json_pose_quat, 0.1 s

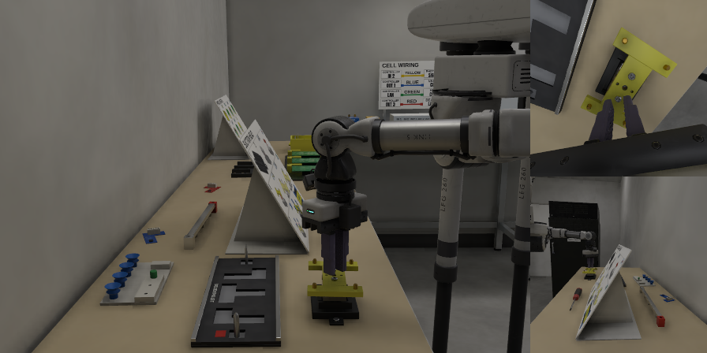R 599 83 87, 1 1 -100, -97 -23 -1, 17. Base. Camera 1064 829 436, -40 -89 -21, -91 42 -2
{"arm": {"position": [0.599, 0.083, 0.087], "rotation": [0.006, -0.783, 0.622, 0.002], "gripper": 0.017}, "base": [0.000, 0.000, 0.000]}

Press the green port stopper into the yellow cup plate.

{"arm": {"position": [0.600, 0.082, 0.101], "rotation": [0.004, -0.835, 0.551, -0.006]}}
